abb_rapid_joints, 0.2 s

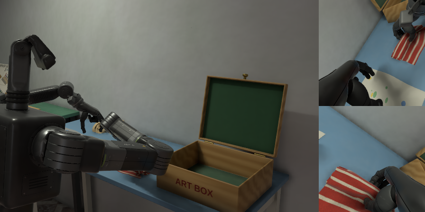R joints 81 13 -77 96 34 -99 86, 548 5 28, 0 0 -100, 97 -22 0, 33, tips 16 25 123, 21 73 125, 4 74 125, -13 75 121, -27 72 109. L joints 93 64 -75 106 85 -63 7, 538 257 122, 0 0 -100, -82 57 0, 60, tips 15 -9 125, 24 -84 125, 6 -84 126, -10 -40 66, -21 -39 59. Torso joints 172. Base. Camera -420 -942 615, 75 62 -25, 63 -77 -1
T_ROB_R: MoveAbsJ [80.7,13.0,-77.0,96.2,33.9,-99.3,85.8], vmax, fine, tool0;
T_ROB_R: g_MoveTo 32.8;
T_ROB_R: Set_thumb [15.8,25.4,123.4];
T_ROB_R: Set_index [20.9,72.6,125.1];
T_ROB_R: Set_middle [3.9,73.8,124.6];
T_ROB_R: Set_ring [-12.7,74.9,121.2];
T_ROB_R: Set_little [-27.3,72.4,109.4];
T_ROB_L: MoveAbsJ [93.4,64.1,-74.8,105.7,85.3,-62.6,7.0], vmax, fine, tool0;
T_ROB_L: g_MoveTo 59.6;
T_ROB_L: Set_thumb [15.0,-9.5,124.6];
T_ROB_L: Set_index [23.6,-83.9,125.5];
T_ROB_L: Set_middle [6.2,-84.2,125.6];
T_ROB_L: Set_ring [-9.8,-40.5,66.4];
T_ROB_L: Set_little [-20.9,-39.3,59.2];
Set_torso [172.4];
Set_base [0.0,0.0,0.0];

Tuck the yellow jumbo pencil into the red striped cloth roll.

T_ROB_R: MoveAbsJ [81.5,13.0,-77.0,96.7,33.2,-100.0,85.8], vmax, fine, tool0;
T_ROB_R: g_MoveTo 27.8;
T_ROB_R: Set_thumb [15.8,28.4,123.4];
T_ROB_R: Set_index [20.9,69.6,125.1];
T_ROB_R: Set_middle [3.9,70.8,124.6];
T_ROB_R: Set_ring [-12.7,74.8,120.9];
T_ROB_R: Set_little [-27.3,69.4,109.4];
T_ROB_L: MoveAbsJ [93.5,64.1,-74.7,105.8,85.3,-62.7,7.0], vmax, fine, tool0;
T_ROB_L: Set_thumb [15.5,-9.9,124.6];
T_ROB_L: Set_index [23.6,-83.8,125.5];
T_ROB_L: Set_middle [6.1,-83.8,125.7];
T_ROB_L: Set_ring [-9.8,-40.5,66.0];
T_ROB_L: Set_little [-21.3,-39.5,58.7];
Set_base [-0.1,0.0,0.0];
